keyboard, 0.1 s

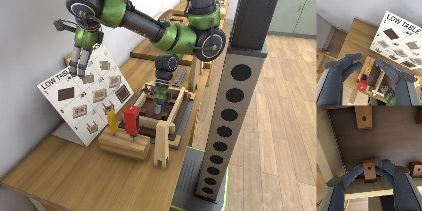R 15 606 717, 2 100 4, 33 -4 94, 21, tips 0 -19 145, 12 18 147, -12 19 146. L -235 293 556, -36 93 -2, 1 2 100, 33, tips 0 26 145, 12 -25 146, -12 -25 146. Base. Camera 1413, 0 61 79, 100 0 0

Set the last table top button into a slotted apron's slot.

R> x15 L> x1
